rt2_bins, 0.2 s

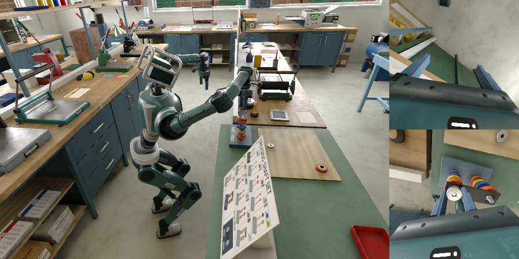R 483 -189 192, 0 0 -100, -3 -100 0, 34. L 413 284 161, 0 0 -100, 0 100 0, 110. Base. Camera -134 -1245 807, 24 81 -54, 95 -31 -4

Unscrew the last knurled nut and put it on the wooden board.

0 128 128 128 128 128 214 205 128 128 128 128 128 128 0 128 128 128
